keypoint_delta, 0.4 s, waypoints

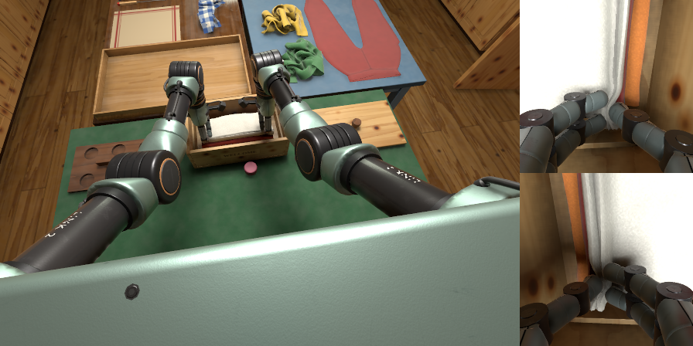R 21 689 485, 1 99 -12, -15 12 98, 0, tips 0 -12 146, 12 5 147, -12 6 147. L -180 690 452, 2 99 -12, 16 -12 -98, 0, tips 0 11 146, 12 -7 146, -12 -7 146. Base. Camera 769, 0 91 41, 100 0 0

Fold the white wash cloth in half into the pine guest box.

R500500500506495464495504537t500482499i500522500m500522500 L500500500505496464494504535t500519500i500479500m500480500 B500500500
